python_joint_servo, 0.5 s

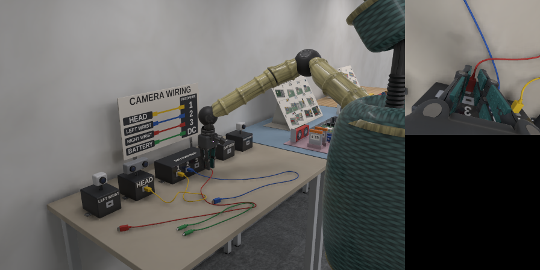R joints 120 31 44 94 -65 -60 50, 813 -181 881, 4 0 -100, 5 100 1, 17. Torso joints 577. Base. Camera -122 969 1485, 61 -73 -30, -77 -63 -3
arm.servo_j([2.088, 0.539, 0.765, 1.643, -1.136, -1.041, 0.867])
arm.gripper.move(0.017)
torso.move(0.577)
base.move(0.000, 0.000, 0.000)

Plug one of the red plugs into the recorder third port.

arm.servo_j([2.063, 0.519, 0.784, 1.594, -1.120, -1.064, 0.845])
arm.gripper.move(0.009)
torso.move(0.576)
